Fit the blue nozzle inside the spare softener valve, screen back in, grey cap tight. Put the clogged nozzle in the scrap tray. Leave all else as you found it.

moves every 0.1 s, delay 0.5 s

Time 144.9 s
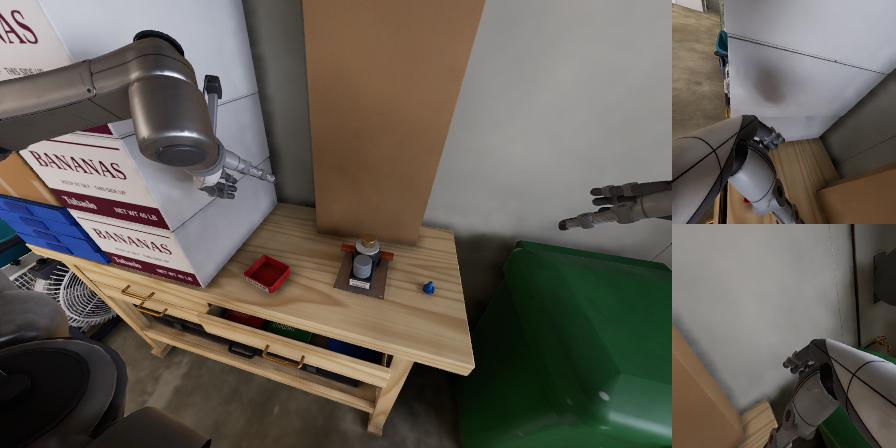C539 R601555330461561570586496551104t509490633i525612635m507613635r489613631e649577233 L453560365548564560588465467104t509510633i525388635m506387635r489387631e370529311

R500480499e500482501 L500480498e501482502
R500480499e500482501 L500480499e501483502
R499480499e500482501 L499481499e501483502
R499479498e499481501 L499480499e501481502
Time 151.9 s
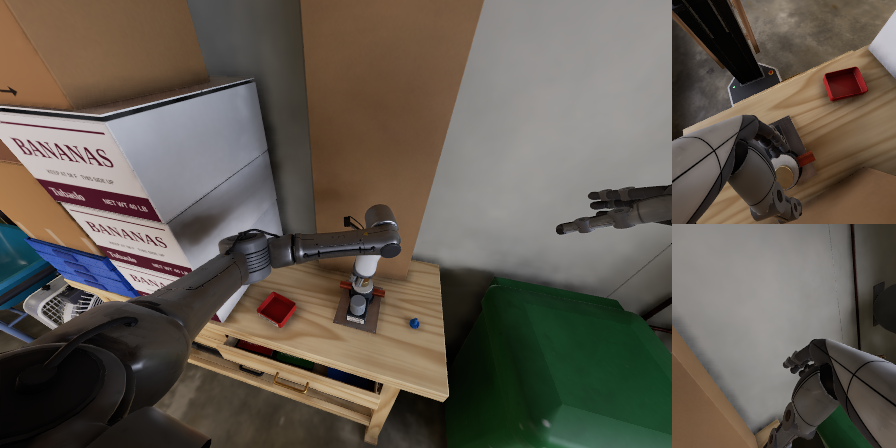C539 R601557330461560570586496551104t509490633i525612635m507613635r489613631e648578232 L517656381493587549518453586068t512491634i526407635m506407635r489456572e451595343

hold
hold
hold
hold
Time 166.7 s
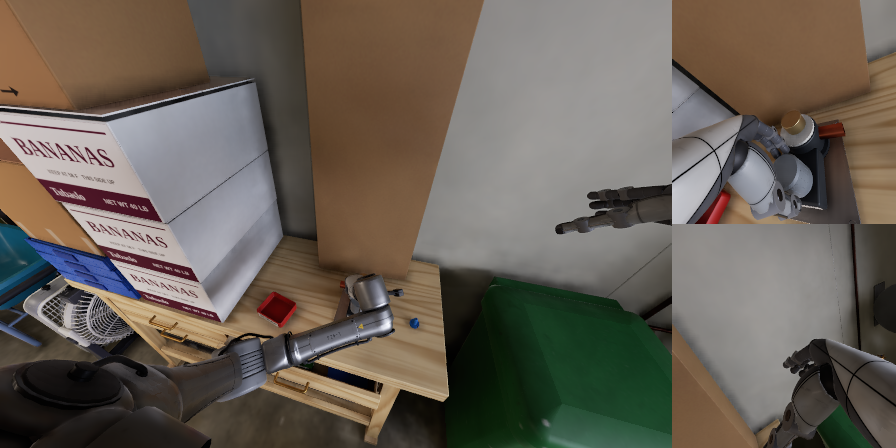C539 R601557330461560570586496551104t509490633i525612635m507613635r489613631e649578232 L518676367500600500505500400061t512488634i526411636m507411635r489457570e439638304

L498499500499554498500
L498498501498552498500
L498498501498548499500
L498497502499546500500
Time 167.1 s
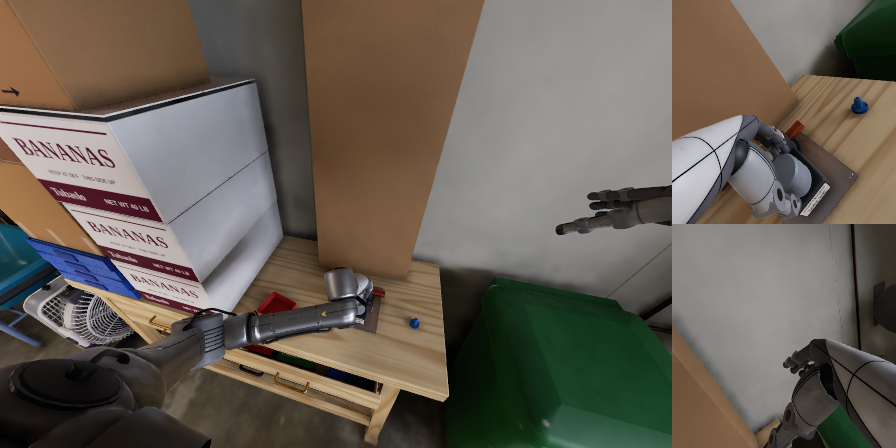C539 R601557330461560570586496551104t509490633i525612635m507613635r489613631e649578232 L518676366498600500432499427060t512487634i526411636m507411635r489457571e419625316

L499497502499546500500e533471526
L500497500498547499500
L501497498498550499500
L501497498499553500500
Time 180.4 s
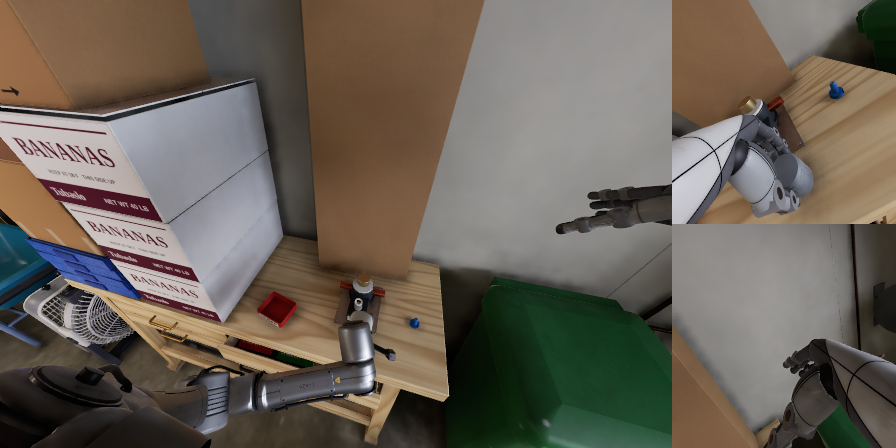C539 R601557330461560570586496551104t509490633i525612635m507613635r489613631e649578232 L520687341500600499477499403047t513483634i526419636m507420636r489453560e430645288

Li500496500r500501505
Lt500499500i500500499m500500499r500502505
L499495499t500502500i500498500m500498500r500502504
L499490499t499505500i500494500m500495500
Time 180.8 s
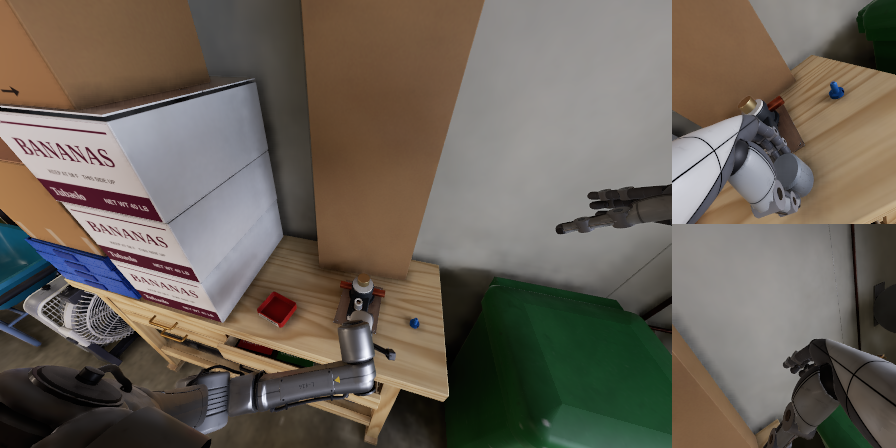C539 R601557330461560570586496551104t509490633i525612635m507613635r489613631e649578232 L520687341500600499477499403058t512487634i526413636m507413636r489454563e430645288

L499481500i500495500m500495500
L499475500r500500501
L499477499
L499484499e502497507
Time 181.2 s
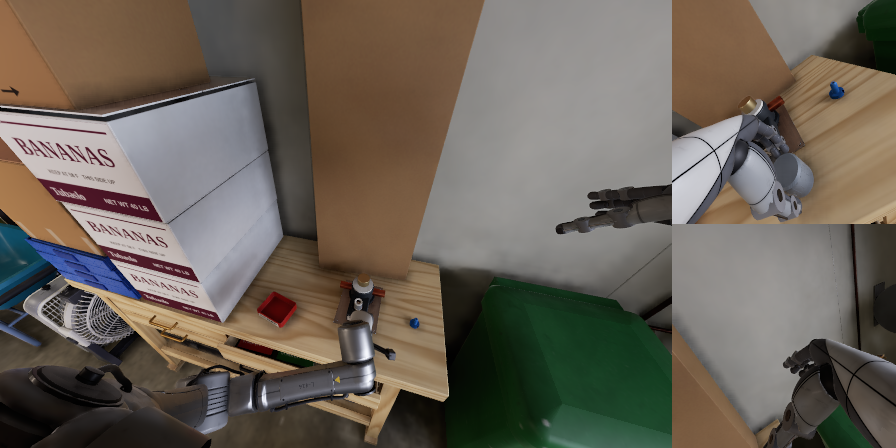C539 R601557330461560570586496551104t509490633i525612635m507613635r489613631e649578232 L520687341500600499477499403064t512489634i526409635m507409635r489456570e430645288

L499492499
hold
hold
hold
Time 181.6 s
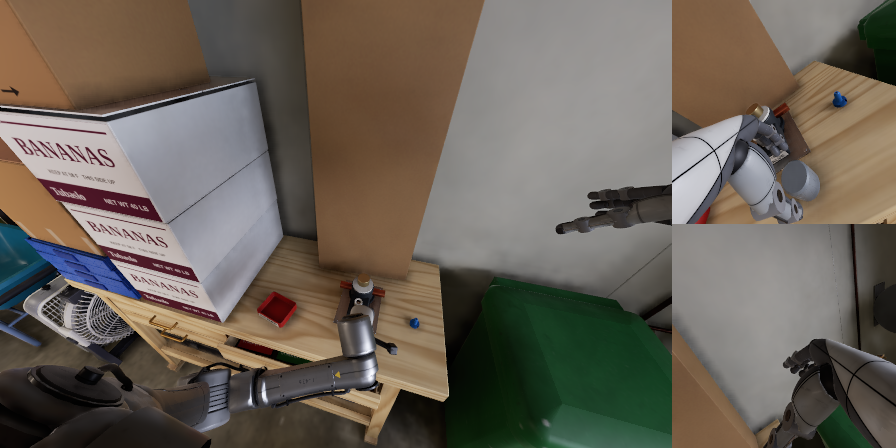C539 R601557330461560570586496551104t509490633i525612635m507613635r489613631e649578232 L520678341500600499477500403074t511494634i526404635m507404636r489456571e431645289

hold
Li500499501
L498499500t499503500i498495501m499510498
Lt499509500i495490500m498534482
Lt498513500i493487499m499543462
Lt498512499i493490498m501532451
hold
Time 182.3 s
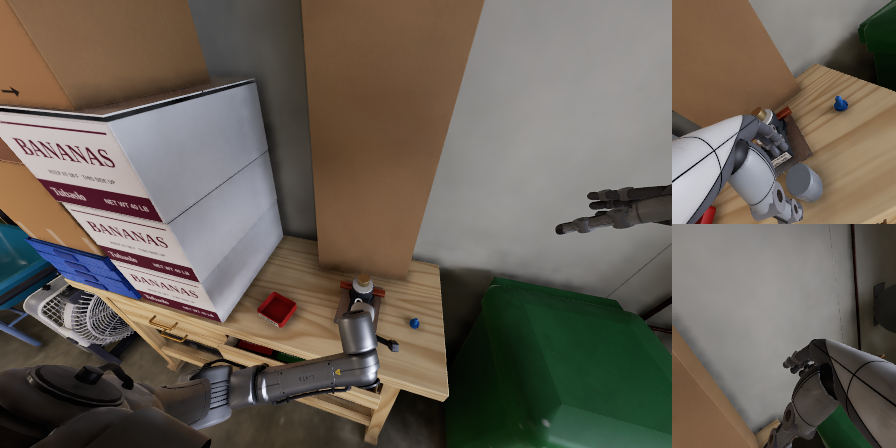C539 R601557330461560570586496551104t509490633i525612635m507613635r489613631e649578232 L520676341500600499477499403074t511494634i526404635m507404636r489456571e431644290

hold
Lm500501496
hold
L497499499500499498500t501494501i500501500
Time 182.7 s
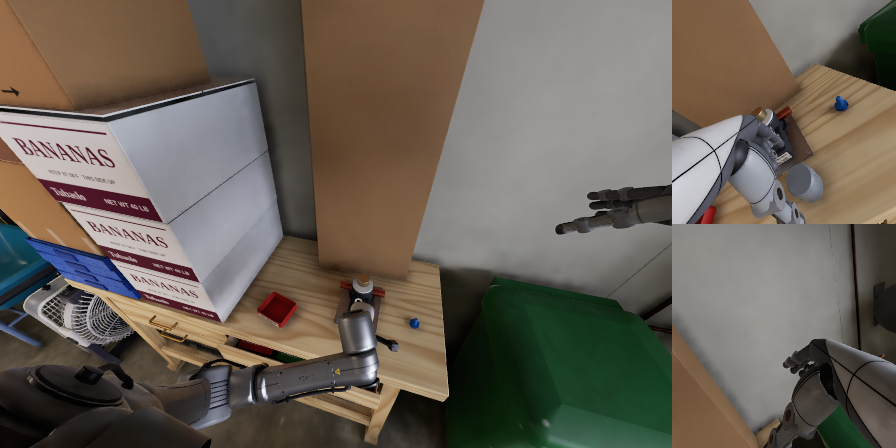C539 R601557330461560570586496551104t509490633i525612635m507613635r489613631e649578232 L520676341500600499477499403072t509508634i518389635m506450596r489456571e431644290

L493499499499497496500t502491501i500504500
L488499499498495492500t502489501i500506500
L483498501498493486500t502490500i500504499
L479498504498490481500t502490500i500501498
L476499508498487477500t502490500i500501498
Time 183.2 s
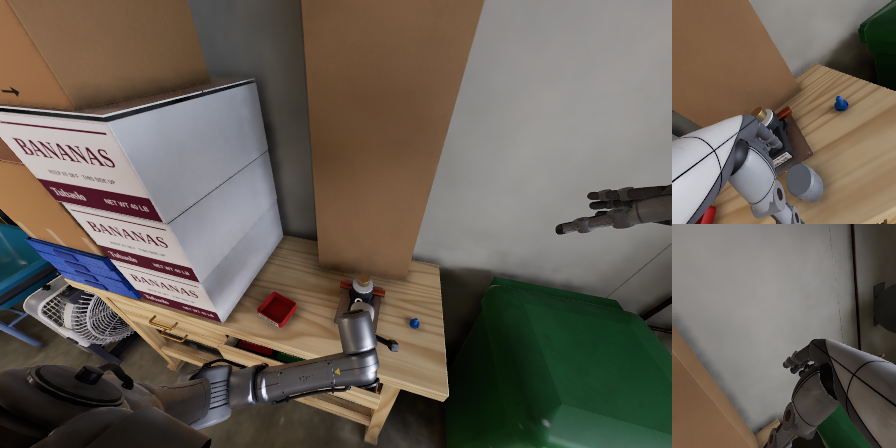C539 R601557330461560570586496551104t509490633i525612635m507613635r489613631e649578232 L520676341500600499477499403071t509510633i516392636m506453580r489456571e430644290

L477500514499486474500t502490500i500503499
L479501522501484471500t502490500i500507499e480502465
L485502529502484471500t502490500i500509500
L493503534503485474500t500498500i499510500
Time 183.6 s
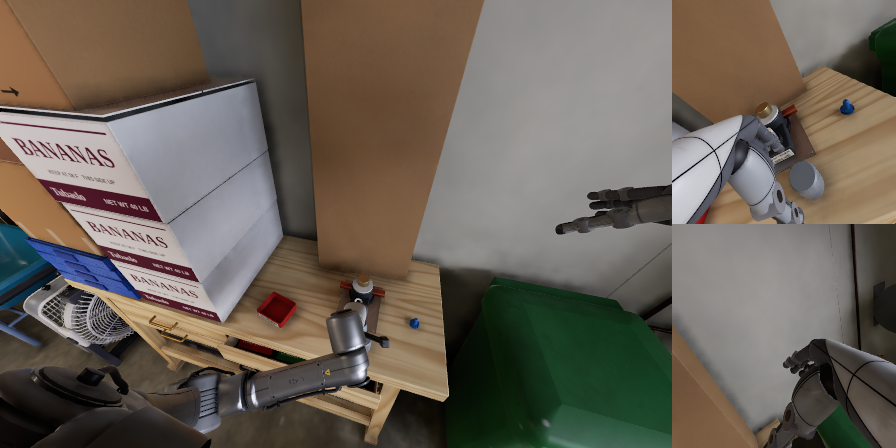C539 R601557330461560570586496551104t509490633i525612635m507613635r489613631e648578232 L515676341516599497485500401052t511496634i516402637m506453580r489456571e421645282

L501503533504488479500t500499500i500511500
L507503528504491485500i500505500
L511504521503493490500i500504500
L513504515502495493500t500498500
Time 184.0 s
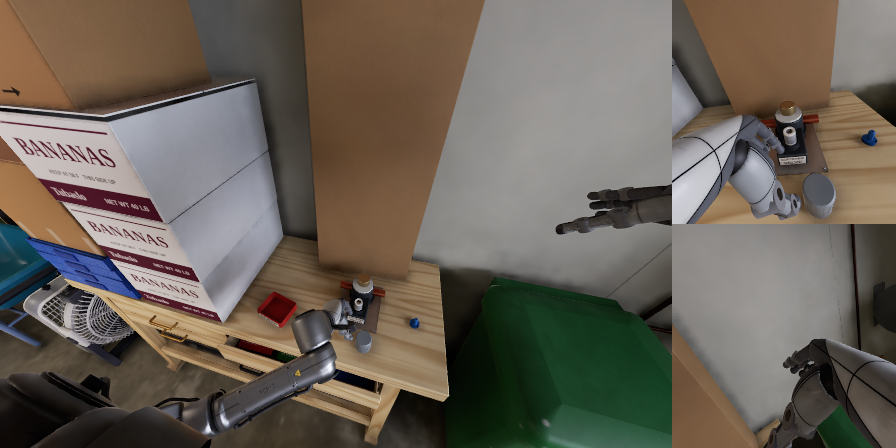C539 R601557330461560570586496551104t509490633i525612635m507613635r489613631e649578233 L508675349553585503507499400037t513483634i517408635m506453580r489456571e413646268

L514504510t501497500i500505500
L513503506501499498500t501496500i500505500
L510502503t501496500i500505500e511501505
L505501500t501496500i500505500
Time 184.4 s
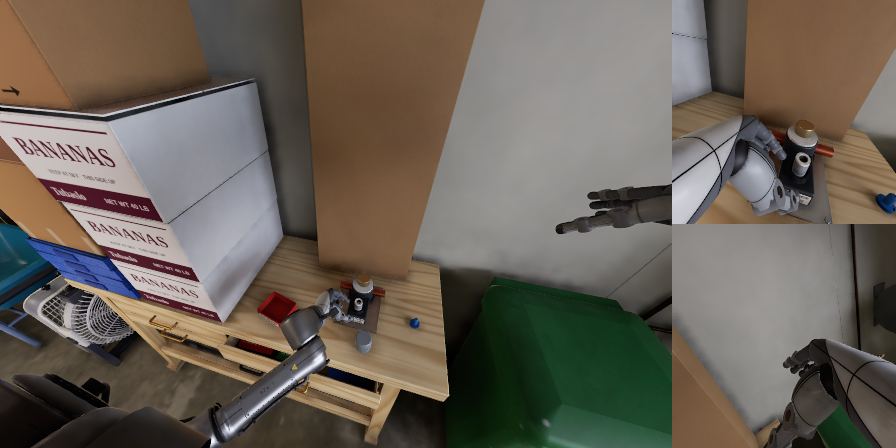C539 R601557330461560570586496551104t509490633i525612635m507613635r489613631e649578232 L510676363572567516522499402029t513481634i516418635m506453580r489456571e423650263

Lt501496500i500506500
Lt501496500i500506500
Lt501496500i500506500
Lt501496500i500506500
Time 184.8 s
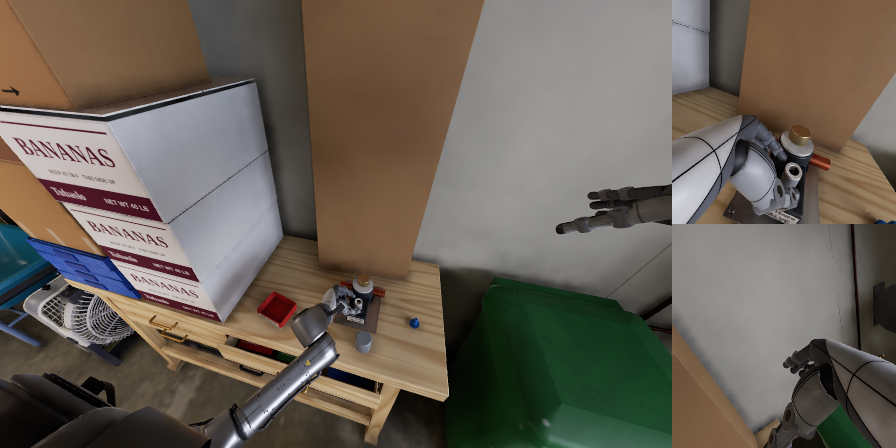C539 R601557330461560570586496551104t509490633i525612635m507613635r489613631e649578232 L516678367575563519525499403023t514477634i516423636m506453580r489456571e430651264

Lt500496500i500506500
Lt500499500i500503499
Lt500495499i501507498m500500499r500500499
Lt501491497i502511496m500500497r500500497
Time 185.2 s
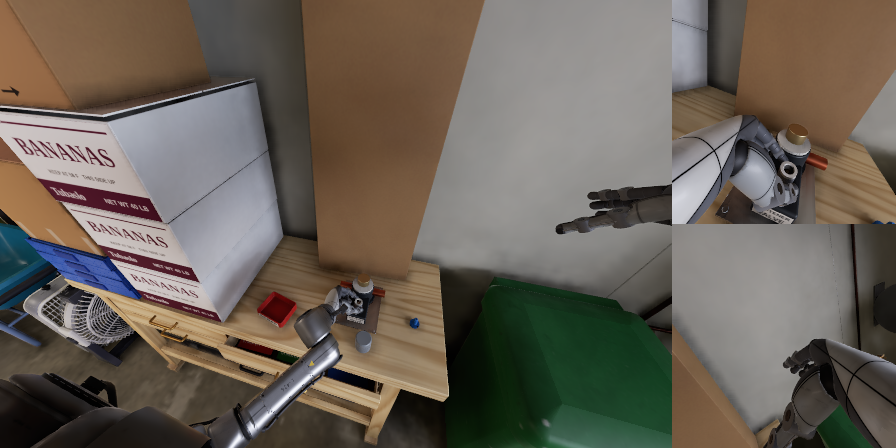C539 R601557330461560570586496551104t509490633i525612635m507613635r489613631e649578232 L517678367575563519525499403015t515472634i517429636m507453580r489456571e430651264

Lt501489497i502513496m500500496
L499496500t501489497r500500497
L499490499t501490498m500500497r500500497
L498483499t501489498m500500497r500500497
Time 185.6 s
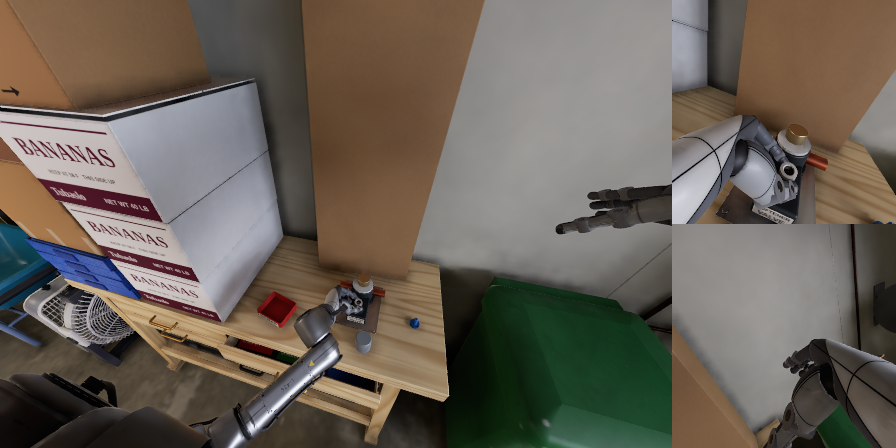C539 R601557330461560570586496551104t509490633i525612635m507613635r489613631e649578232 L517678367575563519525499403012t515471634i516432636m507453580r489456571e430651264

L497475498t501489497m500500497r500500497
L494474495500501500500t501489497m500500497r500499497
L487483489500502500500t501489497m500500497r500499497
L479493482500503500500t501489497m500500497r500499497
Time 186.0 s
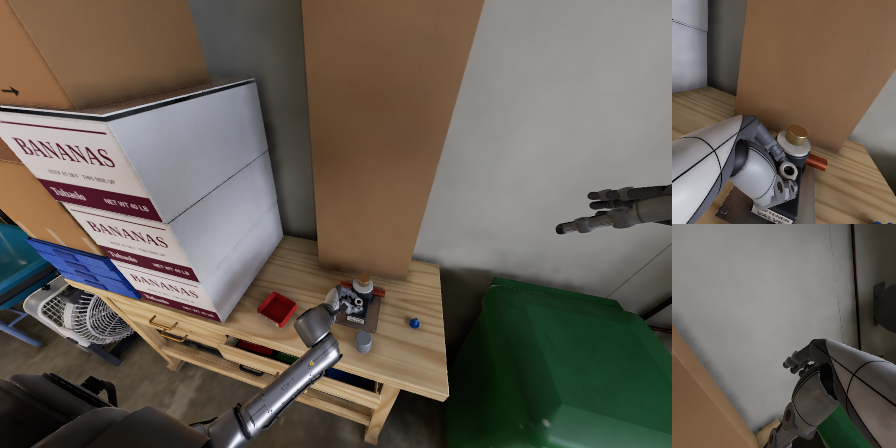C539 R601557330461560570586496551104t509490633i525612635m507613635r489613631e649578232 L517676367575563519525500403011t515470634i517433636m507453576r489456567e430651264

L472499476500505500500t501489497m500500497e462492488
L470508474500506500500t501489498m500499497r500499498e459490485
L472522476500505500500t501489498r500498499e469491481
L478533481500504499500t501489498i502511497e482494480
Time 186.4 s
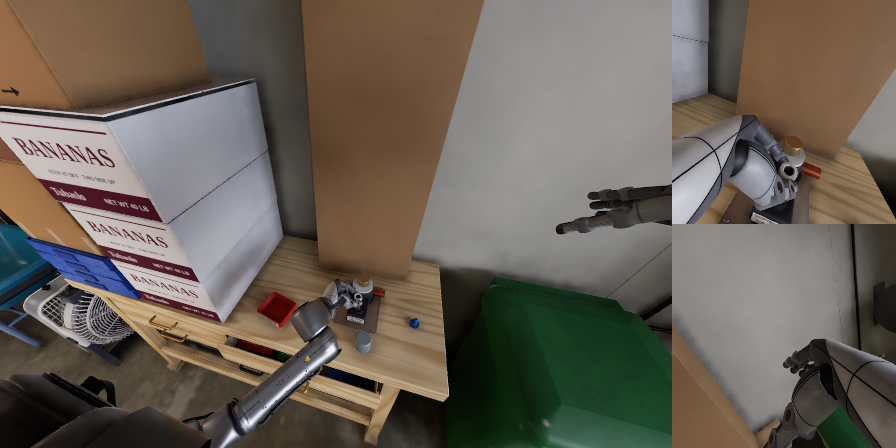C539 R601557330461560570586496551104t509490633i525612635m507613635r489613631e649578232 L514668365575563518524500403011t515470634i517433636m507453572r489455563e425650265

L484539486t501489497e492497483
L488536490500502500500t501489497e499499487
L493526494t501489497e503501493
L497514497
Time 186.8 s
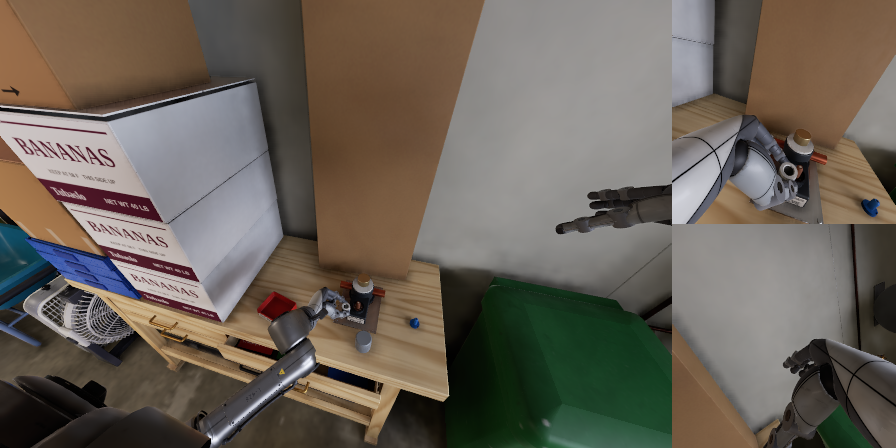C539 R601557330461560570586496551104t509490633i525612635m507613635r489613631e649578233 L503671355576563513517500402012t515470634i517433636m507452568r489454560e410646257

L498506499
L499501499
hold
hold
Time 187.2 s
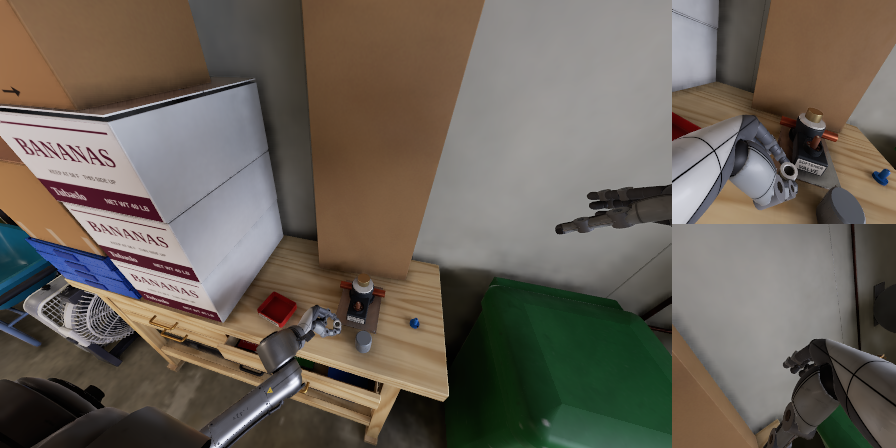C539 R601557330461560570586496551104t509490633i525612635m507613635r489613631e649578233 L498686350577563511514500401012t515470634i517433636m507452568r489453560e409646251

L498502500499500500500
L497506501497500500500
L498507501
L499506500t501492498i501509497
L499503499t500497499i500503499
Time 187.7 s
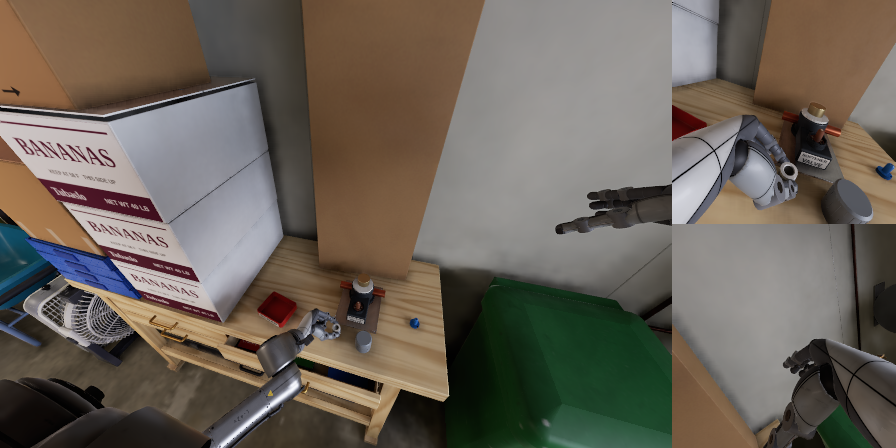C539 R601557330461560570586496551104t509490633i525612635m507613635r489613631e649578233 L498688350577563511514500401012t515470634i517433636m507452568r489453560e409646250

L499501499500499500500t500501500i500499500
L499499499
Li500499500
Lt500501500i500499500
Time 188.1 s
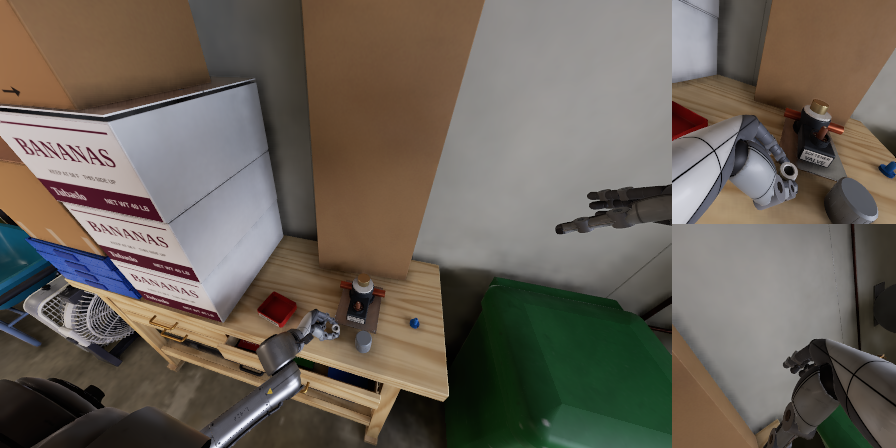C539 R601557330461560570586496551104t509490633i525612635m507613635r489613631e649578232 L497690350577563509514497401012t515470634i517433636m507452568r489453560e409646252

Lt500503500i500497500
Lt499506500i500492500m500501503r500501503
Lt499507500i499491500m500501507r500501506
Lt499504500m500502508r500501506
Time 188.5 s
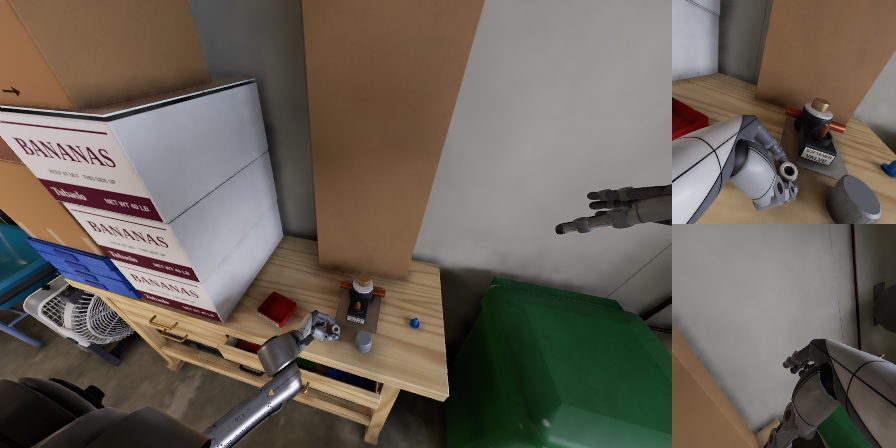C539 R601557330461560570586496551104t509490633i525612635m507613635r489613631e649578233 L497691350577563510515497401014t515472634i517431636m507452568r489453560e410646251

Lt500501500m500500507r500501505
L499499499t500499500m500500505r500502504
L498494499r500502504
L496487499t501498500i500503499m500500502
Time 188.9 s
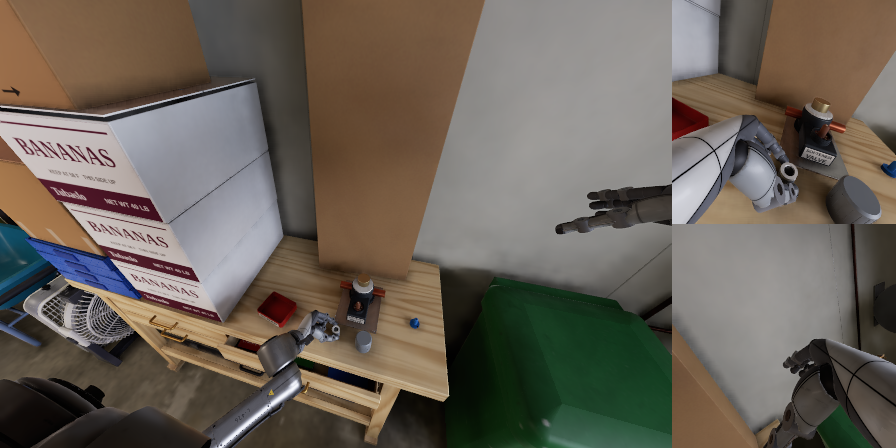C539 R601557330461560570586496551104t509490633i525612635m507613635r489613631e649578233 L497691350577564510515497401021t514476634i517425636m507452570r489454562e410646251

L496479501t501495500i500507499
L499474505500501501500i500505500
L509477515500502503500t501496500i500504500
L520483525501503504500t501497500e505500542
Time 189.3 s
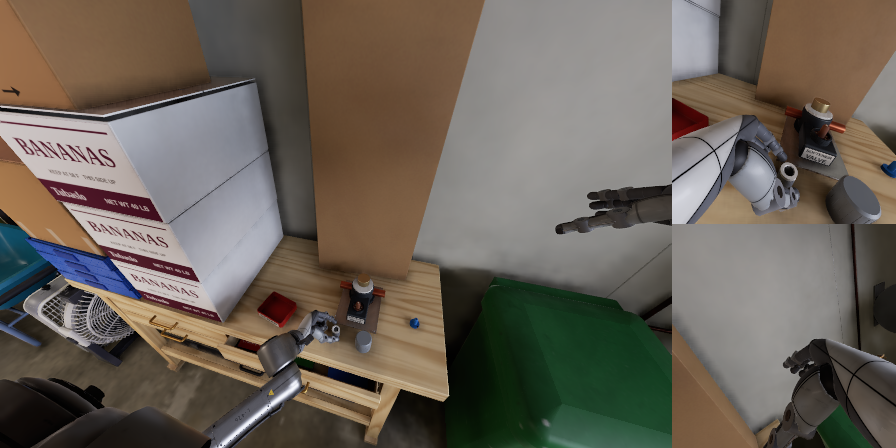C539 R601557330461560570586496551104t509490633i525612635m507613635r489613631e649578233 L497691350577564510515497401025t514478634i516421636m507453579r489456569e409646251

L527487532501504505500t500497499i500504499
L529489533501504506500t501486496i502515496m500500498r500499498
L528494524t500499500i499500500m500499500r500500501
L526501513501501502500t500496500i500503500m500500499r500500499
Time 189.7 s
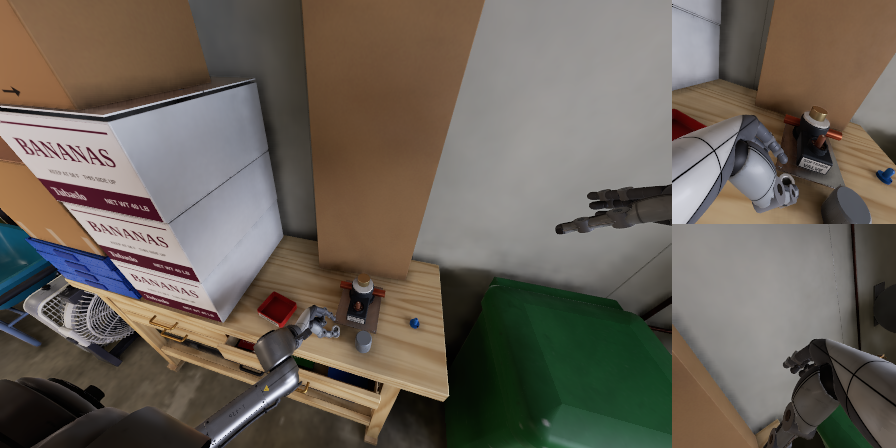C539 R601557330461560570586496551104t509490633i525612635m507613635r489613631e649578233 L497682352576565509514497401018t515474634i517426635m507453580r489457571e406645257

L520504505t499507502i499494502m500500501r500500501
L514504501t500501501i500500501
L506503500500500500500t500498501i500501501r500500501
Li500504500
